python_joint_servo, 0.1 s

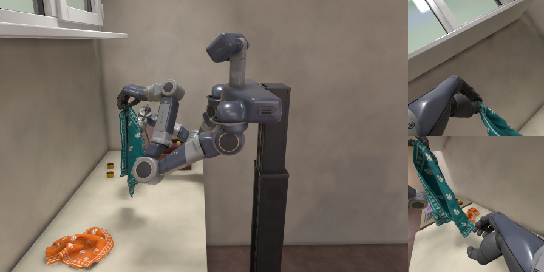R joints 54 50 -45 77 98 -96 -8, 474 -205 1047, -40 66 -64, 81 58 9, 34, tips 15 23 124, 21 72 125, 4 71 125, -12 72 121, -27 74 109. L joints -5 69 -31 119 10 -101 33, 476 -27 1293, 61 -29 -74, -71 23 -67, 0, tips 15 -42 125, 22 -52 126, 6 -47 124, -12 -47 122, -28 -49 109. Torso joints 614. Base. Camera 183 1204 1542, -2 -96 -29, -100 2 0
right.servo_j([0.944, 0.866, -0.781, 1.350, 1.718, -1.675, -0.147])
right.gripper.move(0.034)
right.move_thumb(0.015, 0.023, 0.124)
right.move_index(0.021, 0.072, 0.125)
right.move_middle(0.004, 0.071, 0.125)
right.move_ring(-0.012, 0.072, 0.121)
right.move_little(-0.027, 0.074, 0.109)
left.servo_j([-0.079, 1.198, -0.542, 2.071, 0.169, -1.763, 0.580])
left.gripper.move(0.000)
left.move_thumb(0.015, -0.042, 0.125)
left.move_index(0.022, -0.052, 0.126)
left.move_middle(0.006, -0.047, 0.124)
left.move_ring(-0.012, -0.047, 0.122)
left.move_little(-0.028, -0.049, 0.109)
torso.move(0.614)
base.move(0.000, 0.000, 0.000)

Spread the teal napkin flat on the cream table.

right.move_middle(0.004, 0.072, 0.126)
left.move_thumb(0.021, -0.083, 0.101)
left.move_index(0.019, -0.027, 0.113)
left.move_middle(0.005, -0.037, 0.118)
